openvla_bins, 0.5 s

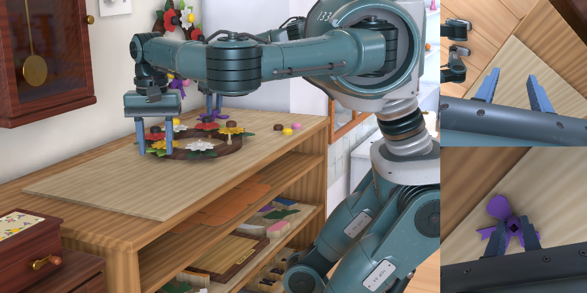R -22 -126 2063, -5 90 43, 87 -17 47, 24. L -134 4 1236, 4 96 28, -100 2 7, 46. Base. Camera 492, -4 -96 -28

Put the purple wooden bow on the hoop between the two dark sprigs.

128 94 105 128 119 125 0 128 128 128 128 128 128 106 128 128 128
